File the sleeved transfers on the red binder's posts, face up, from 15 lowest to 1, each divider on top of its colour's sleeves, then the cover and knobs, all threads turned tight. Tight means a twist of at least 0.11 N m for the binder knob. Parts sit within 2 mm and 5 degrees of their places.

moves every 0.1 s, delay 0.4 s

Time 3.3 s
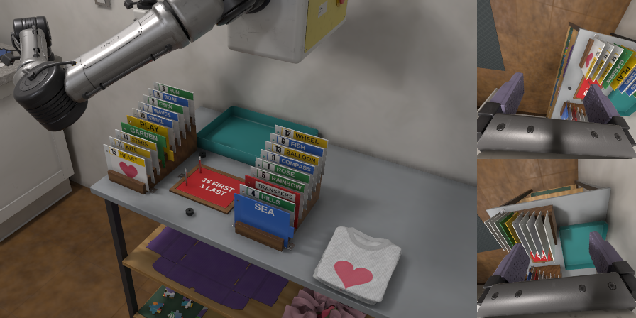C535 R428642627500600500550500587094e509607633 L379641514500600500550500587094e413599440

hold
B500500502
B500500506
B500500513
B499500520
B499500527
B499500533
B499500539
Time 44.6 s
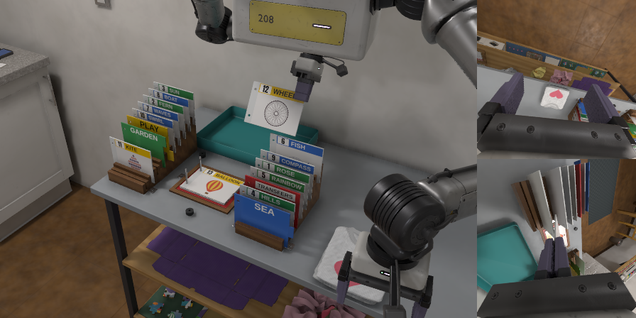C535 R541655539472584453456446428002e477617592 L550641353500600500409500541094e621599394

R464543500483501510500
R468545499483501510500
R472547500484500510500
R474548500484500510500
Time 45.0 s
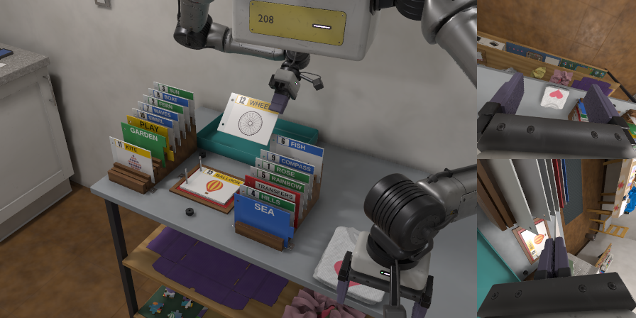C535 R524668540461564434467423445002e464620587 L550641353500600500409500541094e621599394

R477547500484500510500
R480546500484501510500e532522481
R484542500485501509500e541519482
R487537501488500508500e546517480
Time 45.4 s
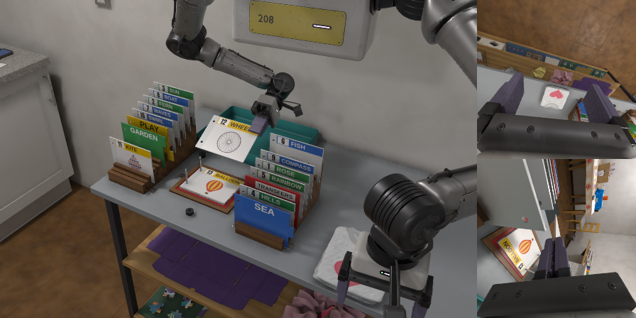C535 R511687540452539421480408467002e465627580 L550641353500600500409500541094e621599394

R491528502493500505500
R496518502497500502500
R499509501
R500503501
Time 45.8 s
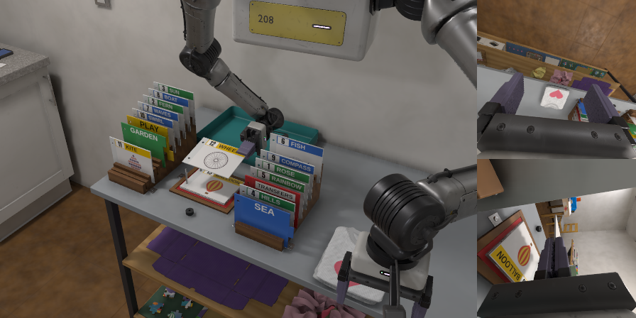C535 R503706540448512415493401490002e481635572 L550641353500600500409500541094e621599394

hold
hold
hold
R499502500499500497500
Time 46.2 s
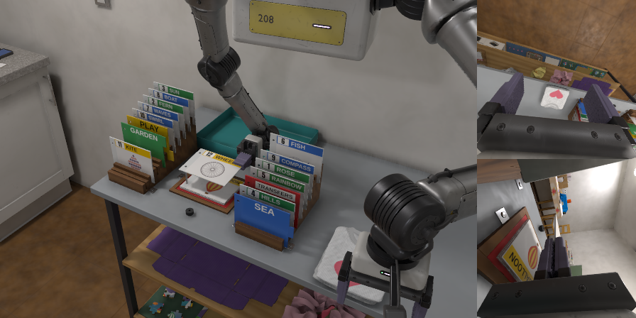C535 R501712540448506415497400495002e488638567 L550641353500600500409500541094e621599394

R498503499498501493500
R497504499496501489500
R497504500494501486500
R497504500494501487500
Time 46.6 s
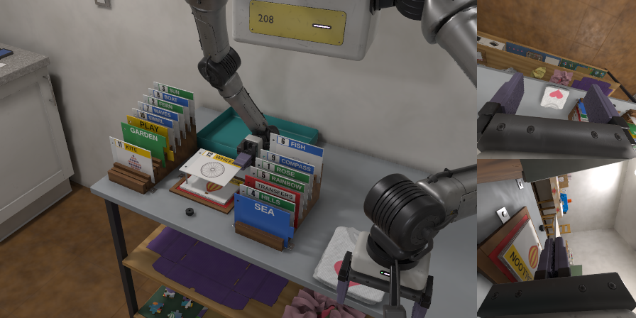C535 R501713541448507415495400495002e487638567 L550641353500600500409500541094e621599394

R496504500495502489500
R497503500497501492500
R498502501498501495500
R499501501
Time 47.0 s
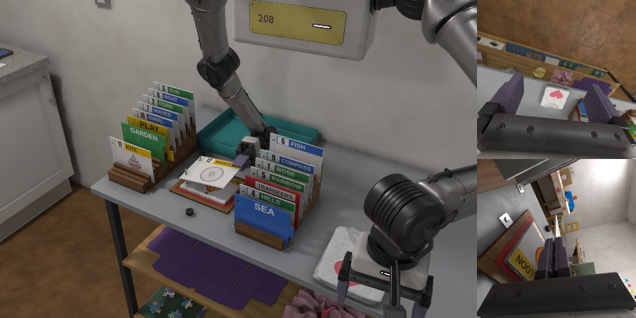C535 R500714540448510415477403503002e487638566 L550641353500600500409500541094e621599394

hold
hold
R500500500500500500516
hold
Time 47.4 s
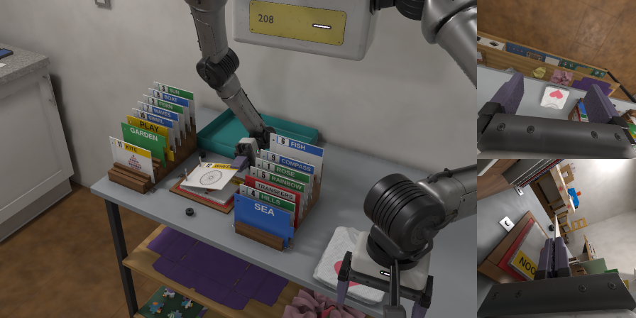C535 R499715540448510415470405507002e487639566 L550641353500600500409500541094e621599394

hold
hold
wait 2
R503500499
R514500492
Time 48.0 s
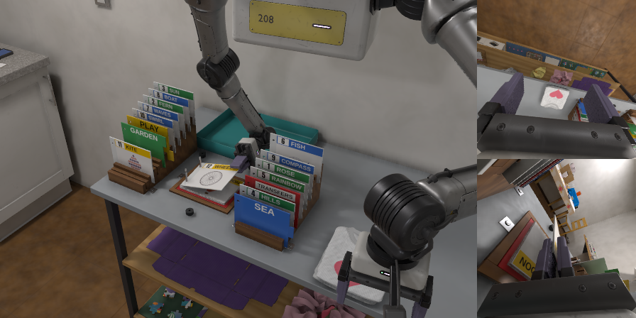C535 R499716540448510415470405507016e487639566 L550641353500600500409500541094e621599394

R524498486
R520489488
R508479495
R495474500503499499500
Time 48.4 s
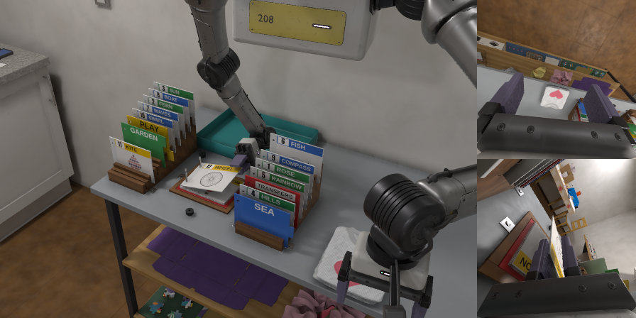C535 R501715539448510415470405507018e488639565 L550641353500600500409500541094e621599394

R491475500505499498500
R486478498507498497500
R482480498509498496500
R477482498511498496500
